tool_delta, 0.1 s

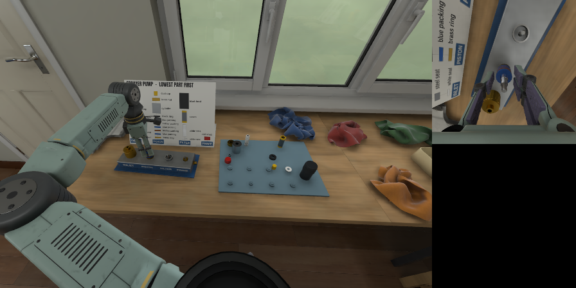R -286 501 495, 0 100 0, 27 0 -96, 39. Base. Camera 1320, 0 69 72, 100 0 0

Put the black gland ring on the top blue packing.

R500500498500500500502 B500500500
